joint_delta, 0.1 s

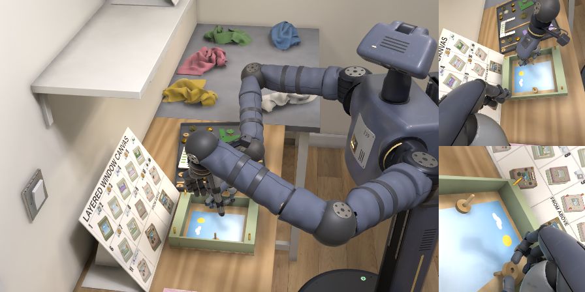R joints 85 34 -107 114 38 -70 78, 516 -85 42, 4 -13 -99, 97 25 0, 9, tips 18 29 107, 18 62 108, 6 44 66, -10 41 59, -22 40 54. L joints 101 36 -78 71 113 -96 -35, 561 187 311, -17 20 -97, -19 95 23, 96, tips 15 12 123, 21 -106 124, 4 -106 125, -13 -107 122, -28 -104 102. Torso joints 658. Base. Camera 653 1139 1165, -9 -81 -59, -99 13 -2

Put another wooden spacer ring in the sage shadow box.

R500500500500500500500497t500502499i501496499m500500500r500500500l500500500 B500500500
